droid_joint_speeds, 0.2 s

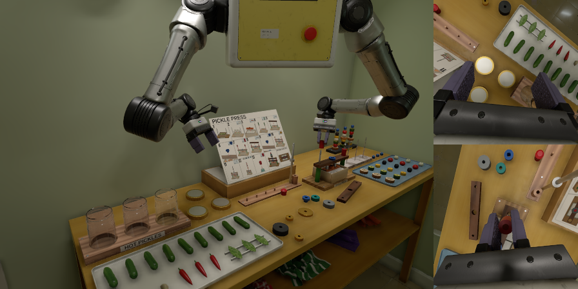R joints 2 43 -25 100 64 -100 55, 300 -323 222, -44 24 -87, 48 88 0, 20. L joints -41 21 1 135 53 -104 76, 92 214 279, -35 -51 -79, -83 55 2, 94. Torso joints 741. Base. Camera -874 232 594, 95 -5 -31, -5 -100 0

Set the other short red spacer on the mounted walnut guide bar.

[-0.04, -0.02, -0.02, -0.04, -0.05, 0.06, -0.03, 1.00, 0.00, 0.00, 0.00, 0.00, 0.00, 0.00, 0.00, 0.00, 0.000, 0.000, 0.000, 0.00]
